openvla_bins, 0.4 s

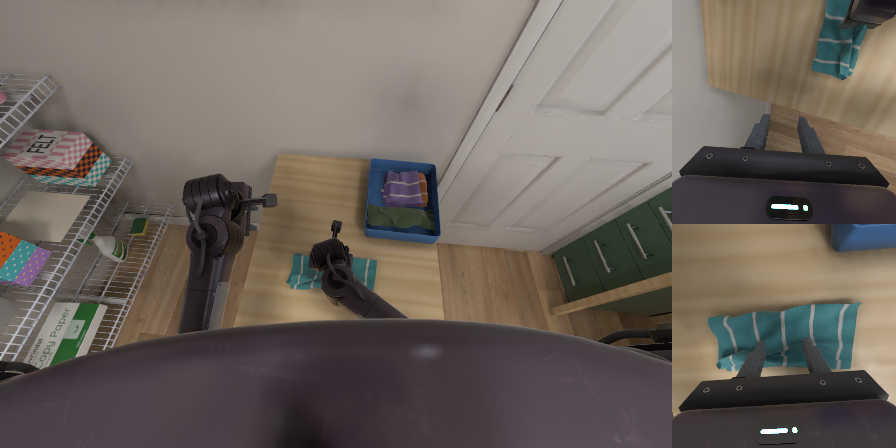R -10 127 797, 3 28 96, 99 9 -5, 52. L -210 -15 670, 4 16 99, -1 99 -16, 40. Base. Camera 1589, 0 -49 -87

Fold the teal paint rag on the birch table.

127 131 137 128 128 128 195 128 128 128 128 128 128 92 128 128 128
